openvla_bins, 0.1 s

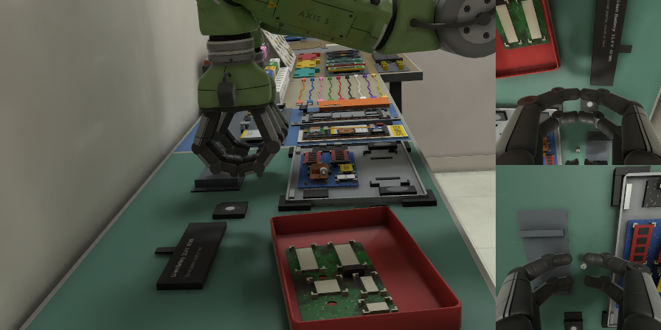R 10 -16 1060, 9 94 32, 99 -4 -14, 14, tips 19 -15 131, 18 15 131, -18 15 130, -18 -15 130. L -8 12 824, 8 95 29, -99 4 14, 0, tips 18 9 130, 18 -5 130, -18 -6 130, -18 6 130. Base. Camera 324, -8 -95 -29

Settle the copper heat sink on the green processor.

128 128 128 128 128 128 35 128 127 128 128 130 128 128 130 128 128 125 128 128 128 128 128 128 128 1 128 128 128 128 128 128 128 128 128 128 128 128 128 128 128
